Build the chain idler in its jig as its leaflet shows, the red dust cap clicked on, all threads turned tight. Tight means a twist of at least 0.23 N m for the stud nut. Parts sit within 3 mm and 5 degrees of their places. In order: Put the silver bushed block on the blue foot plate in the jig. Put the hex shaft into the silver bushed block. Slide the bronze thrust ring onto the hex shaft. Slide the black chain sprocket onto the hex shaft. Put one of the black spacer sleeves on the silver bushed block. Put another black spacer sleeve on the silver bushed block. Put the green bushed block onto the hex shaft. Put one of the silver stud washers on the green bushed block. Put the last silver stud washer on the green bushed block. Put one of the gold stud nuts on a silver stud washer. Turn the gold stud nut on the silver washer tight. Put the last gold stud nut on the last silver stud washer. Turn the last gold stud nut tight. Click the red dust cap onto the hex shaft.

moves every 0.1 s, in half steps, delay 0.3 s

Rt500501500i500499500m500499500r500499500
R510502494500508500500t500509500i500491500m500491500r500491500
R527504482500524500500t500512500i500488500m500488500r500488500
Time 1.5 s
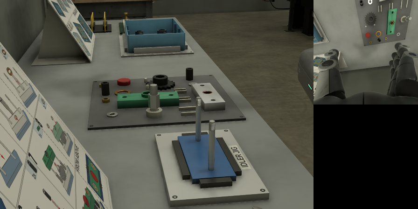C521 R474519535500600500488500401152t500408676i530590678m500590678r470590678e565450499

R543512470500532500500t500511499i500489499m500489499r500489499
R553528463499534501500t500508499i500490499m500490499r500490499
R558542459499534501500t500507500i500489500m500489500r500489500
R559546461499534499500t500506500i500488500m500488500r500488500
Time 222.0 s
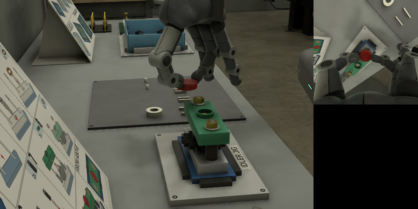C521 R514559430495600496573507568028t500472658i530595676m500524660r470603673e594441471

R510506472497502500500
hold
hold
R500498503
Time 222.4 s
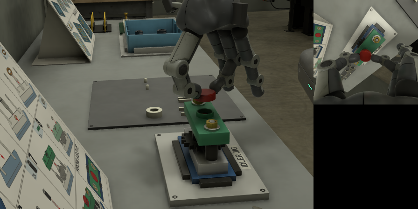C521 R519560418494600495575507565028t500472658i530595676m500524660r470603673e595442468

hold
hold
R499512501
R497524500
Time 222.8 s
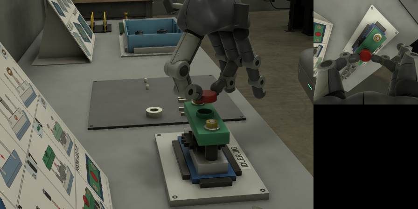C521 R519559418494600495575508565028t500472658i530595676m500524660r470603673e595441468

R497526500
R500520500
R501514501
R501512501
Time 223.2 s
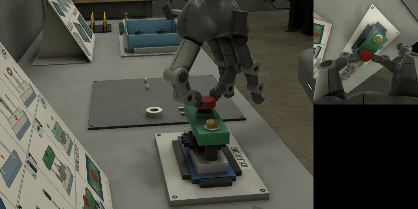C521 R518563418494600495575508565028t500472658i530595676m500524660r470603673e593442465

R500512500
R500514500
R500514500
R500518500501500499500
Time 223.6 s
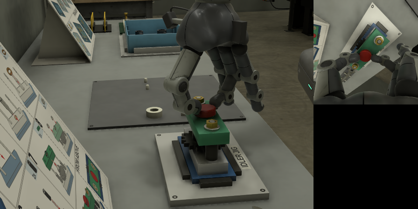C521 R518566418494600495575508565028t500472658i530595676m500524660r470603673e593443464

R501518501
hold
R501512501
R501506501
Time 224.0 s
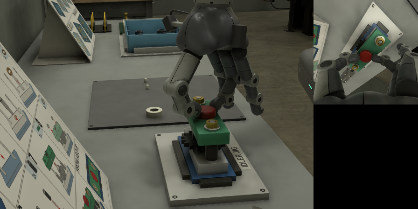C521 R518567417494600495575508565029t500472656i530595676m500525659r470603673e592443463

R501500501
R501496501
R500492503
R499492501
R500494500
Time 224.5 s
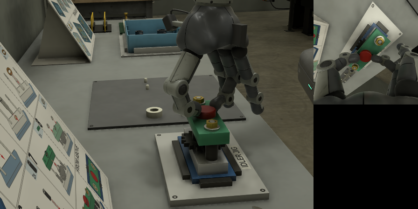C521 R518567418494600495575508565028t500472657i530595676m500524659r470603673e593443464

Rt500506497m500492497
hold
hold
R500498500t500503499m500496499
Rt500500499m500499500
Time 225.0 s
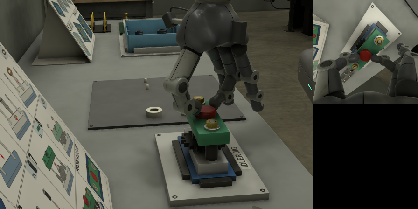C521 R518566418495600495575507565028t500472658i530595676m500524660r470603673e593443464

Rt500498500m500502500
R500496500t500497500m500503500
R500486500t500495500m500505500
R501472501501500499500i500512494m500506500r500509494
R501452501503500497500i500517491r500515489
R500436500503500497500i500517490r500516489
R499424499503500495500i500516489r500513490
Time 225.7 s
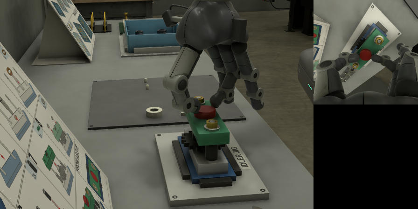C521 R518563418495600495575507565034t500469658i530595676m500527660r470603673e594442466

R499418499505500493500i500514490r500508493
R499426499505500493500i500510492r500505496
R500440500504500496500i500506495r500503497
R500466500503500497500
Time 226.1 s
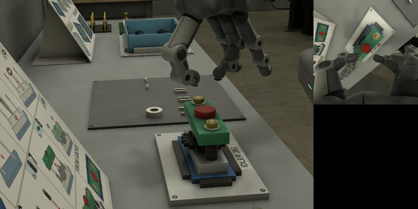C521 R518549418497600497576504565040t500467658i530616664m500531660r470620661e596441471

hold
hold
hold
hold
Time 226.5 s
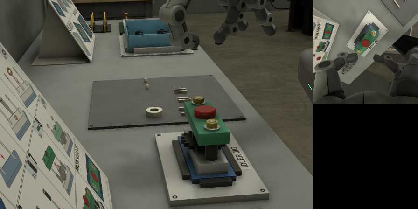C521 R518538418500600500576500566040t500467658i530625657m500531660r470624657e596441472

hold
hold
hold
hold
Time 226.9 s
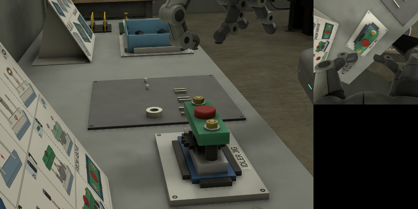C521 R518538418500600500576500566040t500467658i530625657m500531660r470624657e596441472

hold
hold
hold
hold
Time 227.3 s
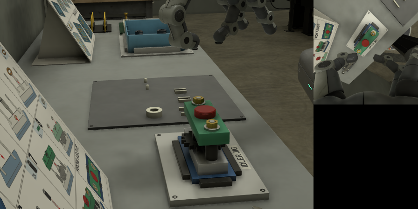C521 R518538418500600500576500566040t500467658i530625657m500531660r470624657e596441472

hold
hold
hold
hold
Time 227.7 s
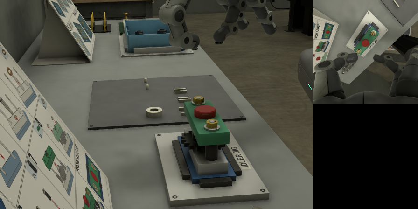C521 R518538418500600500576500566040t500467658i530625657m500531660r470624657e596441472

done
